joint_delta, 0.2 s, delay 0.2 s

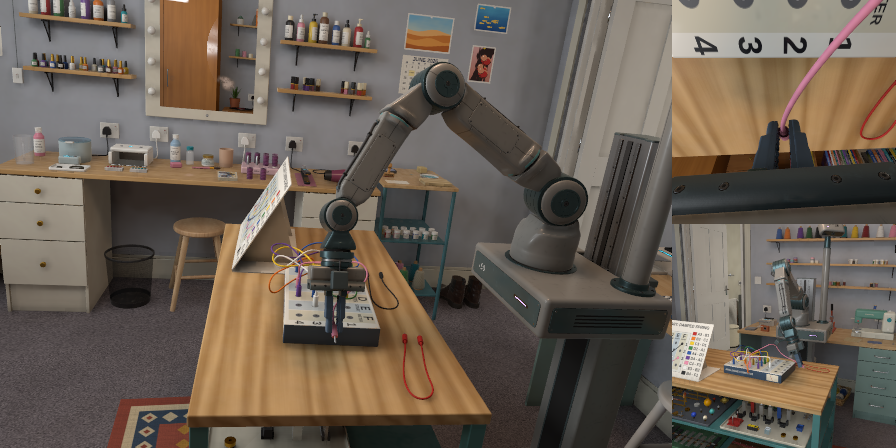R joints 8 51 22 100 7 29 90, 574 152 884, 1 35 -94, -100 -1 -1, 10. Torso joints 589. Base. Camera 774 1093 1393, -18 -94 -29, -98 16 9

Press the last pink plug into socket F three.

R282412286472318630664490 T499 B500500500
